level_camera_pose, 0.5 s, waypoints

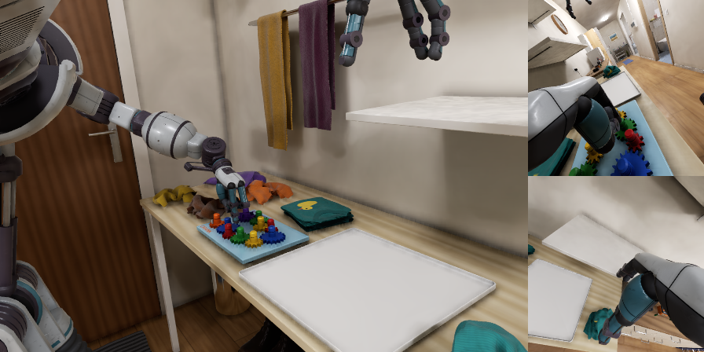R 185 -8 609, 0 100 0, 92 0 38, 119, tips 21 -14 152, 30 130 154, 6 130 155. L -121 430 1119, 11 94 -33, -55 33 77, 0, tips 30 -54 100, 25 -62 154, 9 -54 93. Camera 518, -2 26 96, 100 8 0
R546498402500600500592500538119t500500500i500500500m500500500 L470607530511594467445533577000t500500500i500500500m500500500

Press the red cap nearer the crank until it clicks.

L462610535511594468445532577000i500503499
